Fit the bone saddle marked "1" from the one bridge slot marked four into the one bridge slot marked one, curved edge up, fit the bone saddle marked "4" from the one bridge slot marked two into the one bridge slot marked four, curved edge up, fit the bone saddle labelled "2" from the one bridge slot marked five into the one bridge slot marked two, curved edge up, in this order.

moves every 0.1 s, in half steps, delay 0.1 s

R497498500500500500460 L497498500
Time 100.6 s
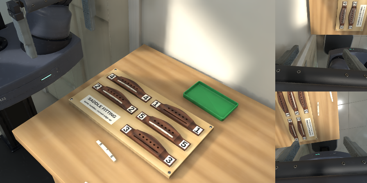C545 R470576358500600500427500431110e393519372 L503570435500600500427500431110e450518491

R500504506499500499460
R507512513499500499460
R515524525497498497500
R523538536496496496500
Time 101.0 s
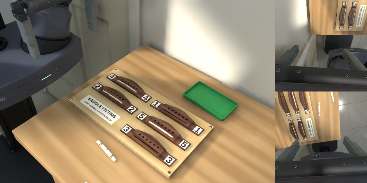C545 R471578360501600499427500431106e393519372 L503570435500600500427500431110e450518491

R531550548496496496460
R535556555496498496460
R539564559495496494460
R538566558496496493460
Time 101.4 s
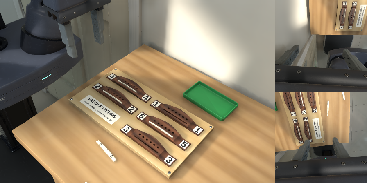C545 R479589370503600496429499429048e398520375 L503570435500600500427500431110e450518491

R536568559497496494474
R535568555496498496500
R535570552495498494500
R534572551496496493500
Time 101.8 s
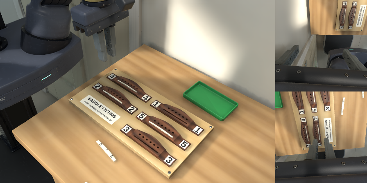C545 R487604382507600493431499428015e407523381 L503570435500600500427500431110e450518491

R532576549497496494500
R528576545496498496500
R523574539496498496500
R516564526499498496500
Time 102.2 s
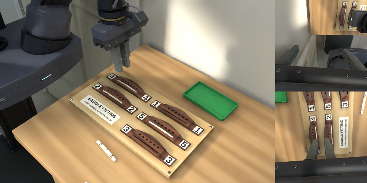C545 R495621392510599490432499426015e417529388 L504570435500600500427500431110e450518491

R508554514
R503542506
R499526501
R497516500
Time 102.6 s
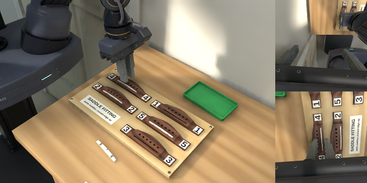C545 R497632395511599490433500426015e423534391 L503570435500600500427500431110e450518491

R497506500
hold
hold
R497498500
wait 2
R494496500
hold
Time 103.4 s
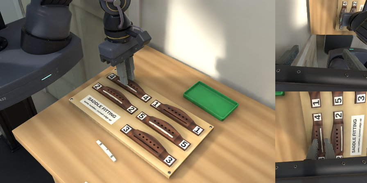C545 R497634395511599490433500426015e423535391 L503570435500600500427500431110e450518491

hold
hold
R500508500
R500516500
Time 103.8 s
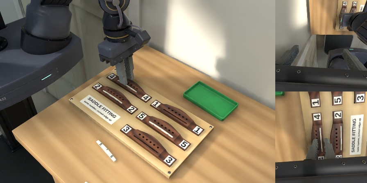C545 R496633395512599490433500426015e423534391 L503570435500600500427500431110e450518491

R499518499
R497516500
R497512500
R497508500
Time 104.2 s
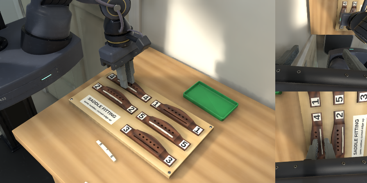C545 R496637395511599490433500426015e425536391 L503570435500600500427500431110e450518491

hold
hold
hold
R499498501500500500485
hold
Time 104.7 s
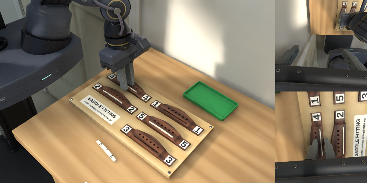C545 R496638395511599490433500426015e425536391 L503570435500600500427500431110e450518491

hold
hold
hold
hold
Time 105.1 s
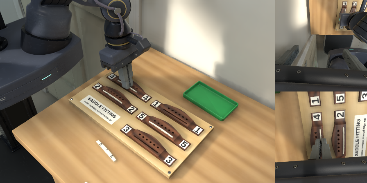C545 R496638395511599490433500426002e425537391 L503570435500600500427500431110e450518491

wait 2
R497494500
R497490500
R497484500
R499480499
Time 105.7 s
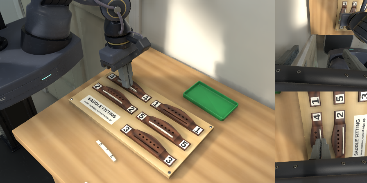C545 R496637395511599490433500426002e425536391 L503570435500600500427500431110e450518491

R506478495499500499500
R516480485
R531484471497500497500
R542488458
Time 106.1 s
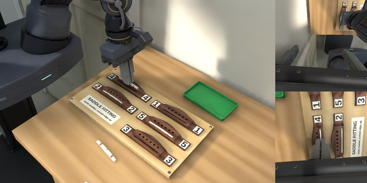C545 R498633393512599489433500426002e424535390 L503570435500600500427500431110e450518491

R557492447497500497500
R569494439
R573498434497500497500
R572502433497500494500
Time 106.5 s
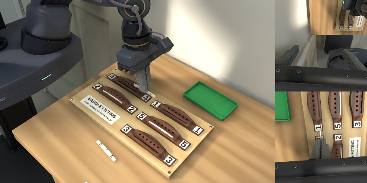C545 R510632383513598488433500426002e431543386 L503570435500600500427500431110e450518491

R561506443
R551508452497500497500
R535508467497500497500
R522508479
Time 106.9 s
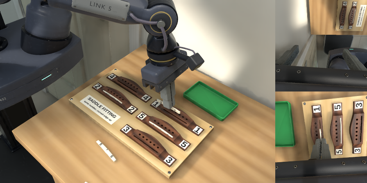C545 R524633370515598486433500426002e439556381 L503570435500600500427500431110e450518491

R510508490
R500508497
R497502500
hold
